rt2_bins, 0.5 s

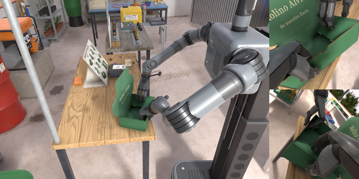R 452 -233 868, 9 8 -99, 26 96 10, 43, tips 17 17 124, 26 78 124, 6 77 124, -15 76 121. L 429 -60 837, -13 -18 -98, -89 46 3, 0, tips 17 -38 123, 24 -53 125, 6 -51 124, -13 -47 120. Base. Camera 452 848 1655, 5 -83 -55, -100 -4 -3

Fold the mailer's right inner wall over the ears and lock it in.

0 129 128 122 126 130 129 148 128 131 128 128 128 128 128 129 129 128 126 128 128 128 128 128 128 128 255 127 129 129 128 129 127 128 128 128 128 127 128 128 128 128
